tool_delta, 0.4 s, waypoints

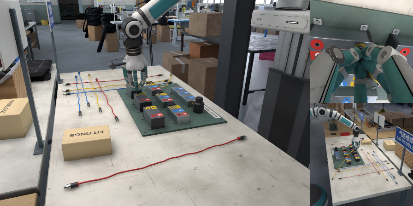R -78 343 999, 4 99 14, 43 -14 89, 5, tips 0 -12 147, 12 -4 148, 5 7 145, -8 8 147, -12 -5 148. Base. Camera 437, 0 39 92, 100 0 0

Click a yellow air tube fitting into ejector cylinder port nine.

R499499503500498500497t500501499i498501499m494503501r508499498l502502499 B500500500
